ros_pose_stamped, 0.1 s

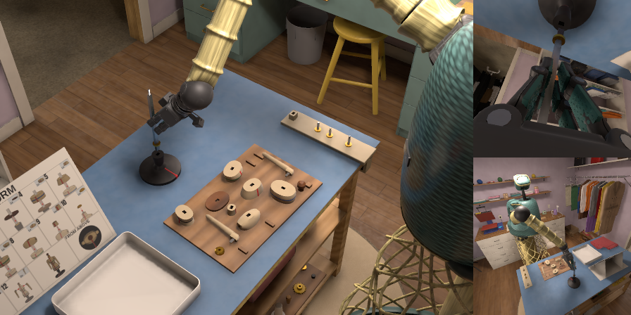R 810 -318 213, 58 -29 -76, 46 89 1, 11. Base. Camera 445 940 1400, 8 -69 -72, -100 -9 -2
pose: {position: {x: 0.8095, y: -0.3181, z: 0.2134}, orientation: {x: 0.221, y: 0.913, z: -0.078, w: 0.335}}
gripper: {position: 0.0113}
base: {forward: 0.0000, left: 0.0000, turn_left: 0.000}

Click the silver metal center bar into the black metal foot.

pose: {position: {x: 0.8088, y: -0.3185, z: 0.2083}, orientation: {x: 0.221, y: 0.913, z: -0.079, w: 0.335}}
gripper: {position: 0.0003}
